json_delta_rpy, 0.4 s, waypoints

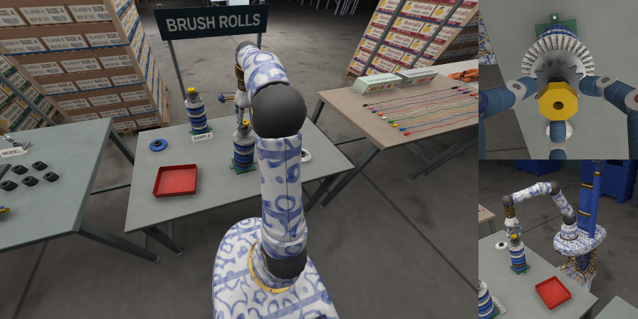R 548 -57 298, 0 0 -100, 80 -61 0, 48, tips 0 -32 146, 28 15 146, -28 16 147. Base. Head -17 50. Camera 14 129 724, 61 -19 -77, -29 -96 0

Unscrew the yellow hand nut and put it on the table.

{"arm": {"position": {"x": -0.6, "y": -0.5, "z": 0.2}, "rotation": {"roll": 0.2, "pitch": 0.2, "yaw": -51.0}, "thumb": {"thumb_x": 0.0, "thumb_y": -0.2, "thumb_z": -0.7}, "index": {"index_x": 0.1, "index_y": 0.1, "index_z": -0.1}, "middle": {"middle_x": 0.0, "middle_y": 0.2, "middle_z": -0.9}}, "base": {"forward": -0.1, "left": 0.2, "turn_left": 0.0}, "head": {"pan": 0.1, "tilt": -0.1}}
